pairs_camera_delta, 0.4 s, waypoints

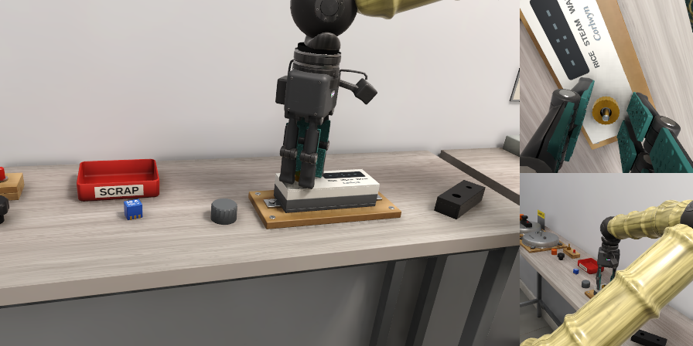R 64 -8 680, -8 91 40, -40 34 -85, 36. Camera 1183, 7 -91 -40

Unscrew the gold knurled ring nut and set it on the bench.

position x=-1 y=-1 z=-1 rotation rx=-3.9 ry=+47.3 rz=+20.9
